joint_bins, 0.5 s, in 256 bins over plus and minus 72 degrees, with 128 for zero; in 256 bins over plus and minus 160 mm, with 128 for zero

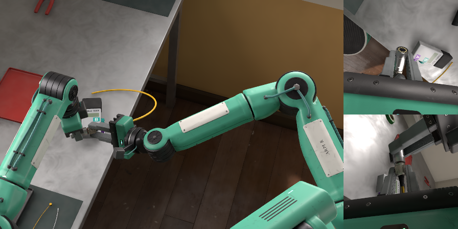R joints 107 1 -107 95 -157 42 26, 619 263 132, 67 68 -30, 43 -2 90, 20. L joints 105 51 -88 90 104 -99 -51, 622 310 137, 1 -11 -99, 100 -3 1, 22. Torso joints 480. Camera -179 367 1345, 53 -22 -82, -33 -94 4

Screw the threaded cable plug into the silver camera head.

146 125 117 117 195 99 115 22 128 128 128 128 128 128 128 0 127
